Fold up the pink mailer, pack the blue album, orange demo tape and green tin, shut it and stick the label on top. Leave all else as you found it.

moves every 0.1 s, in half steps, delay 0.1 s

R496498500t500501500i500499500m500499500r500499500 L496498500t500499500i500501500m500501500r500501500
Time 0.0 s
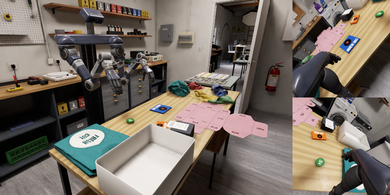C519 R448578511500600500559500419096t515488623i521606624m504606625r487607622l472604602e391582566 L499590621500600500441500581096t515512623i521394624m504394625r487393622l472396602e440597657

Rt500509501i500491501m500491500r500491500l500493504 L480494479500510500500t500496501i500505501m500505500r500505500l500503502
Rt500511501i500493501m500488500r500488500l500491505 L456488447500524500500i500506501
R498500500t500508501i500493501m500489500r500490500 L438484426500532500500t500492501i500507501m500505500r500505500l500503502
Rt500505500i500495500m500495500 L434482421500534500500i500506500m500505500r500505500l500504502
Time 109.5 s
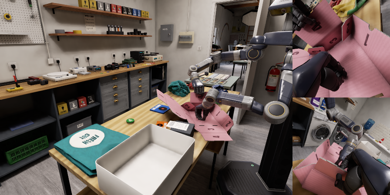C519 R600601538513595471497472404000t519529611i521543605m507546563r490546559l478542551e651538619 L596630507499600500506500400000t511461620i521457623m503453623r488449622l473447610e651583428

R499506464490502499500t500518485
R499502486498502498500 Lt500499500
R497494512510504497500 Lt500499500m497491505
R496490530520504499500
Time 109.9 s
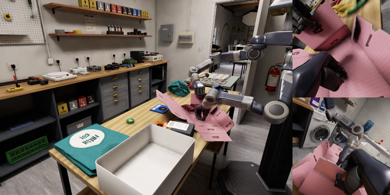C519 R600602535513595471498471404000t519529611i521543605m507546564r490546559l478542551e649540618 L595630507498600500506500400000t511462620i521457623m503454623r488449622l473447610e651583428

R497490540522504498500 Lt500499499
R497490542524502498500
R497490542524502498500
R496492528516502499500 L508524499
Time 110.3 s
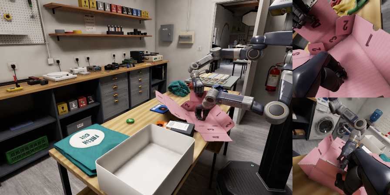C519 R600600544513598488497488401000t519531610i521544605m507546563r490545559l478542551e649530619 L595630507498600500506501400000t511462620i521457623m503454623r488449622l473447610e651583428

R499494512
Li502493503
L508524499
R500494502 Lt501499500
hold
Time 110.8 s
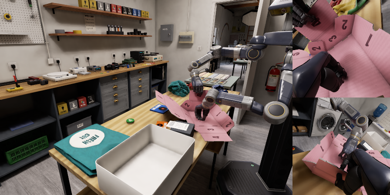C519 R600600547513599492496493400000t519531610i520545605m507545563r490545558l478542551e649526619 L595630507498600501506501400000t511462620i521458623m503454623r488449622l473447610e651583428

Rt499516485r500499499
R500494502
R500494502502500498500
hold
hold
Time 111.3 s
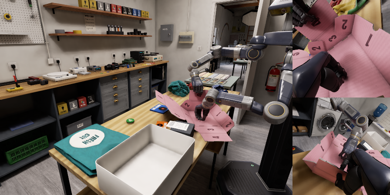C519 R600600547514599493496493400000t518531610i520545605m507545563r490545558l478542551e649526619 L595630507498600501506501400000t511462620i521458623m503454623r488449622l473447610e651583429

R500500500500500500500t499514488i502491493
Rt500506497i501496498
R500496500t500499500i500500501r500500501
Rt500498500i500502501r500500501 Li503492503
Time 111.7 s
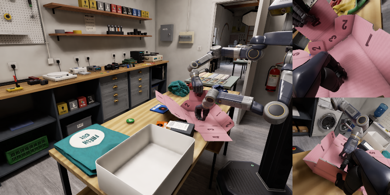C519 R600601547514599493497493400000t518531610i520545605m507545563r490545558l478542551e648526619 L595630507498600500506501400000t511462620i521458623m503454623r488449622l473447610e651583429

Rt500497499i499503501r500501500
Rt500496499i499504501r500500499
Rt500493497i498516501m500499505r500497503l500499503
Rt498488497i497521501m500499504r500498503
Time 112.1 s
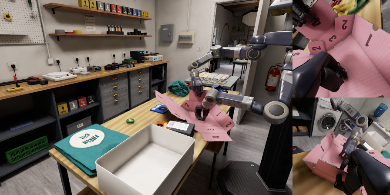C519 R600600547514599493497493400004t518527610i520548606m507545562r490545558l478542551e648526619 L595630507498600501506501400000t511462620i522457623m503454623r488449622l473447610e651583429

Rt499493498m500499508r500497504l501497504 Lt500499500
Rt499498498i499509501m500500506r500499502l501499504
Rm500500506r500500502l500500503
Rm500500504r500500502l500500503
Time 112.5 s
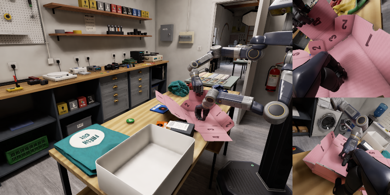C519 R600600547514599493497493400023t517517608i517568607m507544570r490542563l479539556e648526619 L595630507498600501506501400000t511462620i522457623m503454623r488449622l473447610e650583429

R500498500t500501499i500501500
Rl500500502
R500496500r500499501l500500501
R500484506
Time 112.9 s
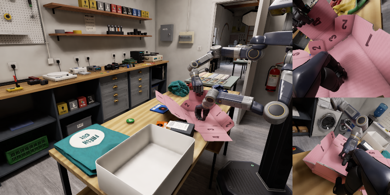C519 R600600547514599493497493400022t517519606i517569608m507544574r490542564l479539559e648526619 L595630507499600501506501400000t511462620i522457623m503454623r488449622l473447610e650583429

R501468512t499501500
R501462520r500499501
R500466530
R500480552
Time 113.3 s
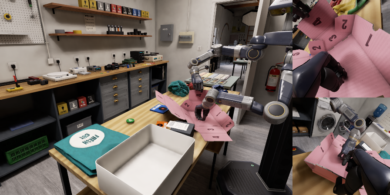C519 R600594550514599493496493400022t516520606i517570608m507544574r490541565l478539559e650523620 L595630507499600501506501400000t511462620i522457623m503454623r488449622l473447610e650583429

R497492572t501501500
R498496582t501503500
R500498580500500500500t501504500
R500500552
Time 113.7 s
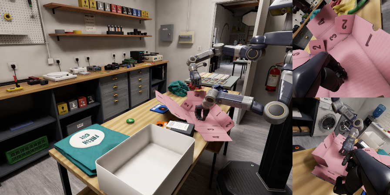C519 R600591564514599493497493400020t517521606i517570608m507544574r490540566l478539559e656521625 L595630507498600501506501400000t511462620i522457623m503454623r488449622l473447610e650583429

R499500518t500502500 Li502492503
hold
hold
hold
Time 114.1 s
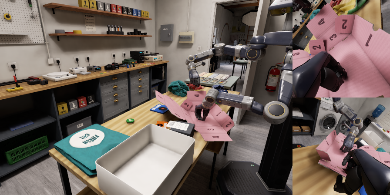C519 R600591571514599493497493400017t517524606i517570608m507544574r490540566l478539559e658522626 L595630507499600501506501400000t511462620i522457623m503454623r488449622l473447610e650583429

hold
R500500498
hold
R500500498
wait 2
